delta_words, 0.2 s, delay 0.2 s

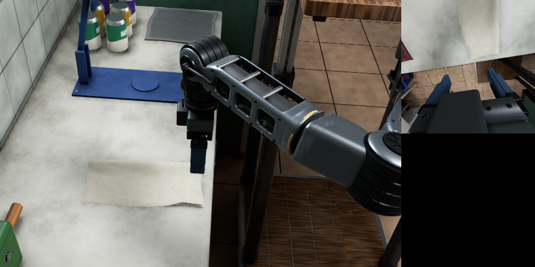R 25 695 739, -1 100 0, 4 0 100, 87. Camera 878, 3 66 75, 100 -4 0

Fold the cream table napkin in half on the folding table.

R up 40 away 6 tipaway 0 open 7
